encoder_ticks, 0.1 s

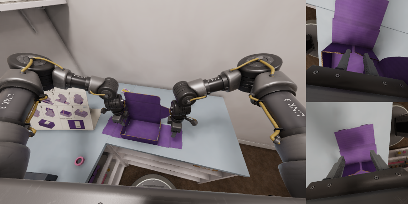R joints 95 13 -113 115 -67 -4 106, 421 -105 96, -1 0 -100, -99 11 1, 70. L joints 95 29 -120 112 -61 -9 73, 473 211 78, 7 -2 -100, 99 -14 7, 36. Torso joints 768. Base. Head 3 48. Camera 127 3 663, 67 4 -74, 5 -100 0
3126,2200,757,3356,1281,1998,3254,70,3133,2377,684,3327,1350,1943,2875,36,768,0,0,2048,2082,2595

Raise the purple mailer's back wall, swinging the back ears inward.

3097,2274,730,3378,1295,1957,3190,70,3120,2373,678,3311,1352,1953,2863,36,767,0,0,2048,2082,2594
